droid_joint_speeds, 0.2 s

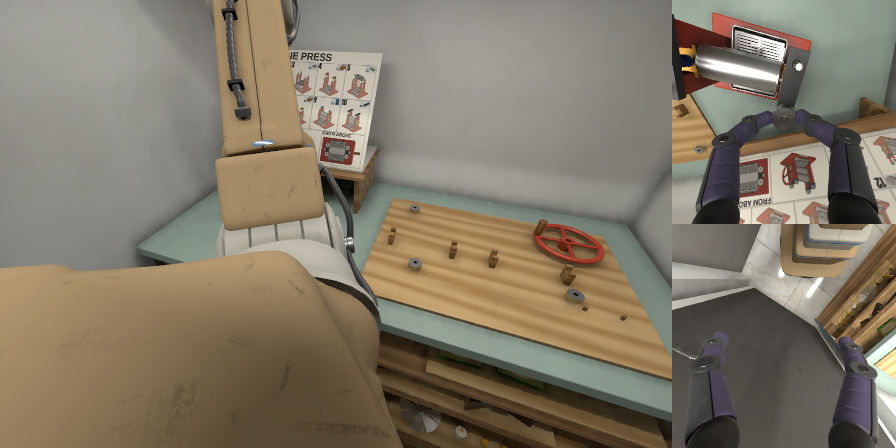R joints 161 17 -127 96 -77 61 64, 346 -215 298, 0 0 -100, 0 100 0, 126, tips 0 -74 146, 0 74 147. L joints 7 135 -88 62 -18 73 33, 8 771 206, -1 0 -100, -76 65 0, 23, tips 0 20 146, 0 -19 146. Torso joints 395. Base. Head 80 36. Camera 45 89 479, 14 79 -59, 99 -17 0

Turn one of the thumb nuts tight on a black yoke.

[0.00, 0.00, 0.00, 0.00, 0.00, 0.00, 0.00, 0.00, 0.000, 0.000, 0.000, 0.000, 0.000, 0.000, -0.04, 0.04, -0.30, 0.07, 0.93, 0.02, -1.50, 0.94, 0.000, 0.000, 0.000, 0.000, 0.000, 0.000, 0.000, 0.000, 0.000, 0.00, 0.00, 0.00]
